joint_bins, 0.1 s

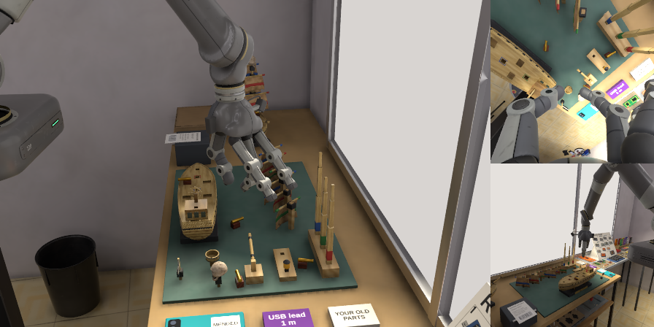R joints -48 40 -47 117 31 46 6, 539 72 200, 3 -4 -100, 73 -68 5, 27, tips 0 -27 176, 30 124 157, 0 24 178, -30 125 157. Torso joints 845. Base. Camera 598 -830 668, -4 90 -43, 100 3 -3

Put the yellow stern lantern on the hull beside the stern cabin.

145 133 140 118 126 126 104 46 128 128 128 128 128 128 128 128 128 128 128 128 128 128 128 128
